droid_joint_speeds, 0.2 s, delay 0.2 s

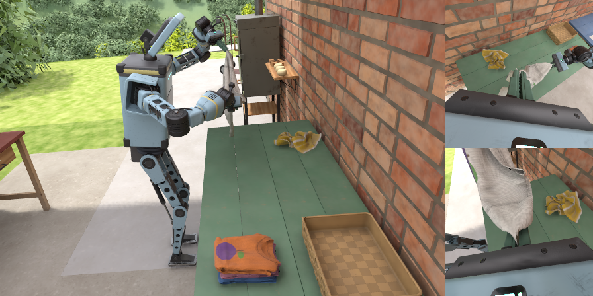R joints 81 61 -74 115 -73 44 -37, 447 -140 1113, 25 78 -57, 97 -23 11, 3. L joints 105 39 -47 114 86 -91 -146, 427 114 1380, 57 -50 -65, -66 -75 -1, 3. Torso joints 516. Base. Camera 381 -1815 1717, -1 89 -45, 100 -3 -9

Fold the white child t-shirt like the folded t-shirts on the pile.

[0.29, 0.08, 0.04, 0.16, -0.38, 0.29, 0.29, 0.96, -0.07, 0.14, -0.03, 0.14, -0.15, 0.00, 0.14, 0.95, 0.000, 0.000, 0.000, 0.00]
